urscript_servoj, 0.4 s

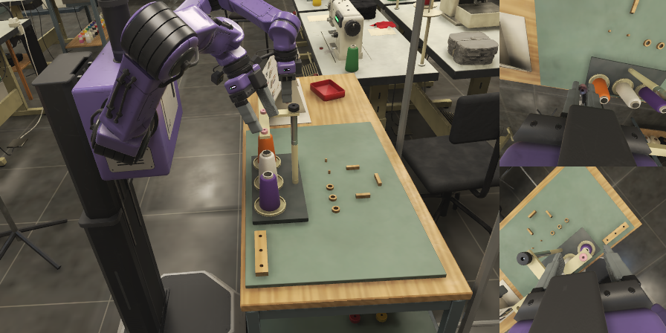R joints 150 30 64 131 84 95 -91, 368 -102 1106, 37 -22 -90, -52 -85 0, 76. L joints 128 49 57 115 83 94 -153, 451 189 1020, 0 0 -100, -3 -100 0, 16. Torso joints 756. Base. Camera 343 -995 1589, -2 82 -57, 100 -3 -8
servoj([2.6228, 0.5217, 1.1229, 2.2875, 1.4663, 1.6580, -1.5873]) # right
rq_move(49) # right
servoj([2.2316, 0.8482, 0.9963, 2.0010, 1.4446, 1.6322, -2.6685]) # left
rq_move(212) # left
set_torso([0.756])
set_base([0.000, 0.000, 0.0000])

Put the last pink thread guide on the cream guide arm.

servoj([2.6910, 0.7797, 1.1766, 2.2284, 1.6367, 1.8907, -1.9369]) # right
rq_move(0) # right
servoj([2.3030, 0.7266, 1.1683, 2.0039, 1.5508, 1.7713, -2.5811]) # left
rq_move(255) # left
